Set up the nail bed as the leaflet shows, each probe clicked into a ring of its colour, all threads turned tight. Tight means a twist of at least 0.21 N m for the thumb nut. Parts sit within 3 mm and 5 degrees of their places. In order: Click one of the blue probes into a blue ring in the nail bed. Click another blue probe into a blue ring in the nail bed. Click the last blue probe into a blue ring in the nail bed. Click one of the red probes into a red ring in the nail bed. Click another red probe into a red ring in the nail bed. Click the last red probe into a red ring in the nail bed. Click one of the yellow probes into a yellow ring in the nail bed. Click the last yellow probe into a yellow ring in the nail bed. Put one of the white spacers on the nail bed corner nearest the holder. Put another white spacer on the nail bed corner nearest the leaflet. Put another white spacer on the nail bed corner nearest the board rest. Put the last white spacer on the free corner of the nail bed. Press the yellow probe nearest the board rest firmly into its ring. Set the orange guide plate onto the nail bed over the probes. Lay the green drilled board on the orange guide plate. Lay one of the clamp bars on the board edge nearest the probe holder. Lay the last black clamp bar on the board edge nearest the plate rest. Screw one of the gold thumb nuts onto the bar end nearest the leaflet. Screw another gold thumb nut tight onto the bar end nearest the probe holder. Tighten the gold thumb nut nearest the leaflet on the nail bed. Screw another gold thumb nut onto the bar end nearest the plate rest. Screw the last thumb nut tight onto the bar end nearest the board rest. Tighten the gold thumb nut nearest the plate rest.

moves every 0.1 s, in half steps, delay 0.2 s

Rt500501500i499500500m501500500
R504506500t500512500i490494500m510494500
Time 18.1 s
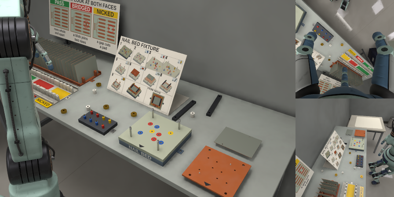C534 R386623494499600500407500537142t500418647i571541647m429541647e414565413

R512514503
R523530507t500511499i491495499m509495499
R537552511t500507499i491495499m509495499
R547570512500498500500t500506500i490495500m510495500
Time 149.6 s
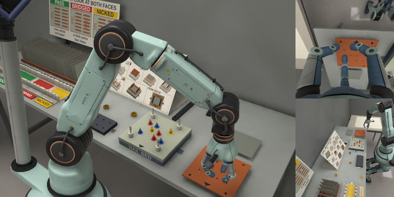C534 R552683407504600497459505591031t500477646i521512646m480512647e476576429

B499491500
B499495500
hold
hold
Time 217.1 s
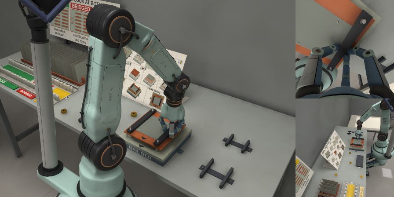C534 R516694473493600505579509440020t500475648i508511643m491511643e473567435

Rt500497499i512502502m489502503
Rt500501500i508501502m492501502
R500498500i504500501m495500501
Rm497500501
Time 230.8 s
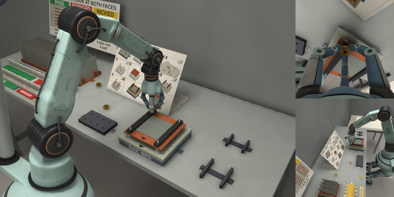C534 R498690510500600500575500434023t500482646i517510646m483510646e444576465

R502502500500614498500
R502502500500612500500
R502502500500610500500i478490488
R502502500500606500500
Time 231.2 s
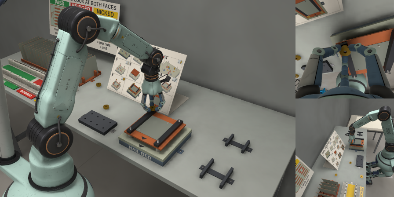C534 R498690510500600500501500400023t500482646i517510646m483510646e444576465

R500502500500568500500
hold
hold
hold
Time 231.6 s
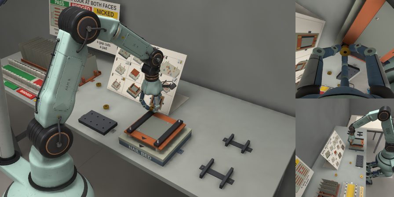C534 R498690511499600500437500422023t500482646i517510646m483510646e445576465

R500500500t500508497i489494495m510494496
Rt500501500i499500500m501500500
R500500498500492500500t500498500i502501500m498501500
R500500498498476500500t500496500i503502500m497501500
R500500498498440500500
R500500500500402500500i501501500
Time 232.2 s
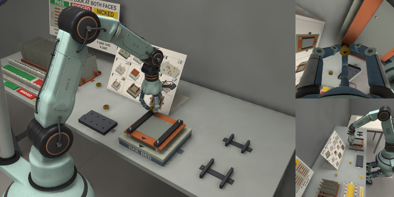C534 R498690510499600500438500422026t500480646i519511646m482511647e444576465

R500500500500386500500t500499500
R500500500500382500500t500498500i501500500m499501500
R500500500500382500500
R500498500500382500500
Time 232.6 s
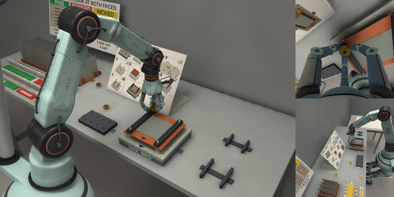C534 R498690510500600500495500400031t500477646i520512646m480511646e444576465

R500498500500382500500
R500500500500382502500
R502500500500384502500
R502500500500382500500i500501500
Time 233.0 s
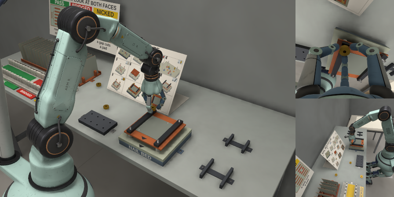C534 R498690510501600500575500434033t500475646i521512646m479512646e444576464

R500500500500382500500
R500500500500384500500
R500500500500382500500
R500500500500382500500
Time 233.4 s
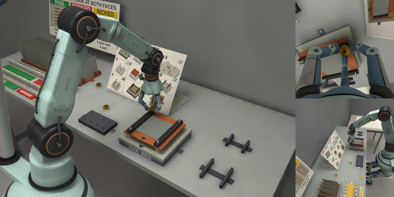C534 R498690510500600500599500515033t500475646i521512646m479512646e444576464

R500500500498380500500
R500500500498382500500
R500500500500382500500
R500500500500382500500
